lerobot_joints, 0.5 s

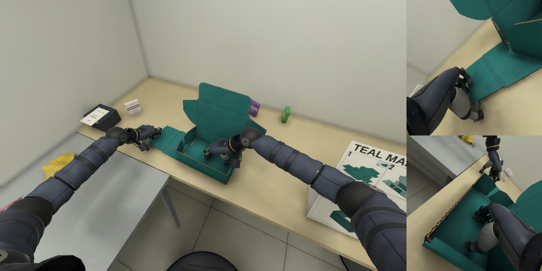R joints 50 25 -70 83 69 -51 -25, 526 -7 17, 1 0 -100, 31 95 1, 58, tips 12 10 123, 20 83 125, 4 82 125, -13 83 121, -27 85 109. L joints 26 42 -33 79 59 -38 -14, 614 296 3, 18 -8 -98, -89 41 -19, 29, tips 16 -16 107, 16 -77 108, 6 -43 75, -10 -40 66, -22 -39 60. Torso joints 735. Base. Head 6 49. Camera 122 8 644, 66 7 -75, 10 -99 0
{"right_j1.pos": 49.5, "right_j2.pos": 25.0, "right_j3.pos": -69.8, "right_j4.pos": 82.9, "right_j5.pos": 68.8, "right_j6.pos": -51.1, "right_j7.pos": -25.3, "right_grip.pos": 60, "right_thumb_x.pos": 11.8, "right_thumb_y.pos": 9.7, "right_thumb_z.pos": 123.4, "right_index_x.pos": 19.6, "right_index_y.pos": 82.5, "right_index_z.pos": 124.8, "right_middle_x.pos": 3.7, "right_middle_y.pos": 81.9, "right_middle_z.pos": 124.7, "right_ring_x.pos": -12.5, "right_ring_y.pos": 83.1, "right_ring_z.pos": 121.4, "right_little_x.pos": -27.4, "right_little_y.pos": 85.2, "right_little_z.pos": 109.4, "left_j1.pos": 25.9, "left_j2.pos": 41.7, "left_j3.pos": -33.2, "left_j4.pos": 78.8, "left_j5.pos": 58.6, "left_j6.pos": -37.5, "left_j7.pos": -14.3, "left_grip.pos": 31, "left_thumb_x.pos": 16.4, "left_thumb_y.pos": -15.9, "left_thumb_z.pos": 107.2, "left_index_x.pos": 16.1, "left_index_y.pos": -76.9, "left_index_z.pos": 107.6, "left_middle_x.pos": 6.2, "left_middle_y.pos": -43.4, "left_middle_z.pos": 74.6, "left_ring_x.pos": -9.6, "left_ring_y.pos": -40.3, "left_ring_z.pos": 66.4, "left_little_x.pos": -21.5, "left_little_y.pos": -39.0, "left_little_z.pos": 60.0, "t1.pos": 735.1, "forward.pos": 0.0, "left.pos": 0.0, "turn_left.pos": 0.0, "pan.pos": 6.0, "tilt.pos": 49.0}

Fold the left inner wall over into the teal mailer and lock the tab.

{"right_j1.pos": 48.0, "right_j2.pos": 24.6, "right_j3.pos": -70.3, "right_j4.pos": 80.5, "right_j5.pos": 70.0, "right_j6.pos": -49.8, "right_j7.pos": -28.0, "right_grip.pos": 58, "right_thumb_x.pos": 15.4, "right_thumb_y.pos": 11.3, "right_thumb_z.pos": 124.3, "right_index_x.pos": 21.0, "right_index_y.pos": 82.1, "right_index_z.pos": 125.5, "right_middle_x.pos": 3.9, "right_middle_y.pos": 82.5, "right_middle_z.pos": 125.4, "right_ring_x.pos": -12.5, "right_ring_y.pos": 82.9, "right_ring_z.pos": 121.3, "right_little_x.pos": -27.3, "right_little_y.pos": 85.4, "right_little_z.pos": 109.3, "left_j1.pos": 25.8, "left_j2.pos": 41.5, "left_j3.pos": -32.8, "left_j4.pos": 79.9, "left_j5.pos": 56.1, "left_j6.pos": -36.8, "left_j7.pos": -12.7, "left_grip.pos": 29, "left_thumb_x.pos": 15.3, "left_thumb_y.pos": -17.5, "left_thumb_z.pos": 106.3, "left_index_x.pos": 16.1, "left_index_y.pos": -77.0, "left_index_z.pos": 107.6, "left_middle_x.pos": 6.3, "left_middle_y.pos": -43.4, "left_middle_z.pos": 74.7, "left_ring_x.pos": -9.7, "left_ring_y.pos": -40.3, "left_ring_z.pos": 66.5, "left_little_x.pos": -21.4, "left_little_y.pos": -39.0, "left_little_z.pos": 60.1, "t1.pos": 733.8, "forward.pos": 0.1, "left.pos": 0.0, "turn_left.pos": 0.0, "pan.pos": 5.9, "tilt.pos": 48.8}
